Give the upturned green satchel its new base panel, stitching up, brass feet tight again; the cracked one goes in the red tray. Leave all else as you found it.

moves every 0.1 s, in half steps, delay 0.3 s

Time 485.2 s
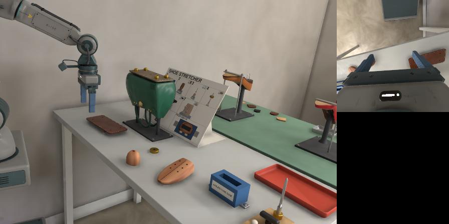C519 R430594519499600500451500587110e349507502

hold
R500498500
R500490500e500488500
R500478500e500476500
R500466500e500464500
R500458500e500460500
R500448500e497458499
R500450500e497458499
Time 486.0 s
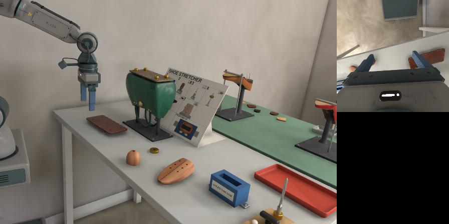C519 R430591519499600500451500587110e349504502

R500452500e498458501
R500456500e500458500
R500460500e500458500
R500460500e500458500
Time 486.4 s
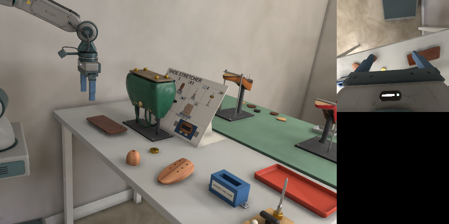C519 R430581519499600500451500587110e348496502

R500458500e500458500
R500458500e500458500
R500458500e500458500
R500458500e500458500
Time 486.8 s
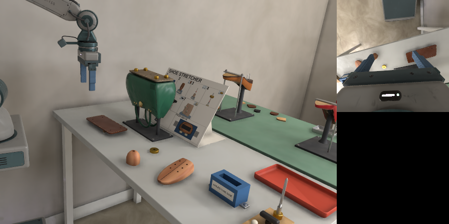C519 R430572519499600500451500587110e348487502

R500458500e500458500
R500458500e500458500
R500460500e500458500
R500458500e500458500
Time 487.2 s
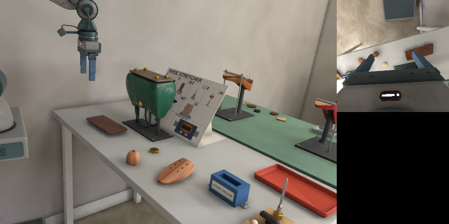C519 R430563519499600500451500587110e348478502

R500460500e500458500
R500460500e500458500
R500460500e500458500
R500462500e503458501
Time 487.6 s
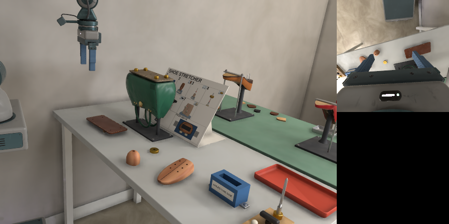C519 R430554519499600500451500587110e348469502

R500472500e504460500
R500484500e504474500
hold
hold
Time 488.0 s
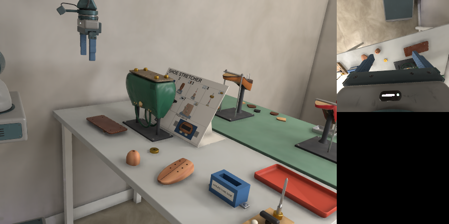C519 R430546519499600500451500587110e348460502

hold
B501500497
B502500491
B504500481
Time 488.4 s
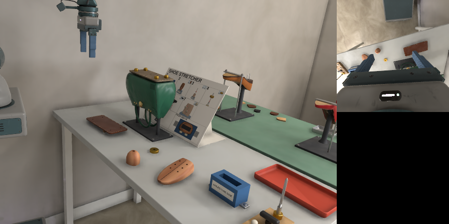C519 R430544519499600500451500587110e349457502

B505500472
R501500497 B507500464
B509500458
B511500451
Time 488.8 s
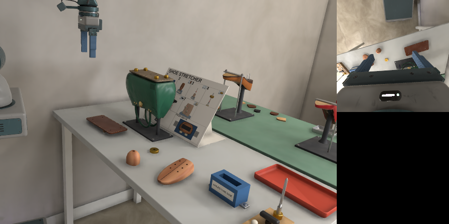C519 R431544518499600500453500588110e350457502

R502500499 B512499444
B513499438
B514499433
B515499428
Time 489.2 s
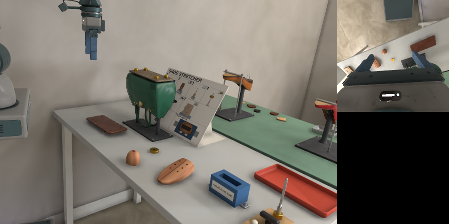C519 R437544507499600500464500593110e354457501

B516499423
B517499419
R499500498 B518498417
B518498415
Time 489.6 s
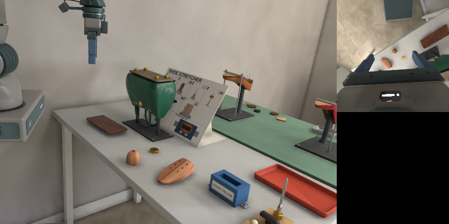C519 R442544489499600500483500599110e360457500

B518498414
B518498415
B518498415
B518498417
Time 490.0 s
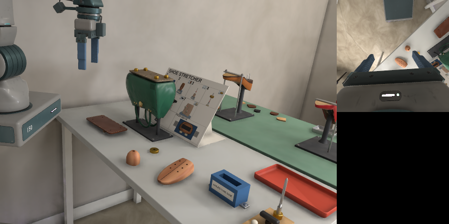C519 R445544469500600500504500600110e367457496

B517498419
B516498422
B516498426
B515498430
